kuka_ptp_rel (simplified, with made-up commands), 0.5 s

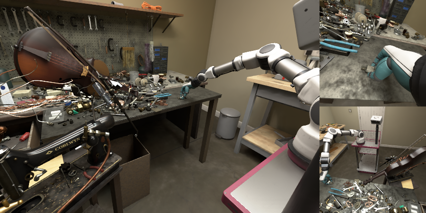R joints 40 72 52 73 -74 22 53, 1074 -214 138, 9 33 -94, 97 -26 0, 9, tips 15 31 124, 16 65 125, 7 45 63, -10 43 56. Camera 238 548 556, 76 -51 -41, -54 -84 3

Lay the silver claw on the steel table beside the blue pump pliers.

PTP_REL {A1 -0.08, A2 0.06, A3 -0.17, A4 -0.03, A5 -0.02, A6 -0.15, A7 0.05}
GRIP(0.0)
SET_thumb({thumb_x -3.0, thumb_y -32.5, thumb_z 16.4})
SET_index({index_x -6.8, index_y 32.1, index_z 17.9})
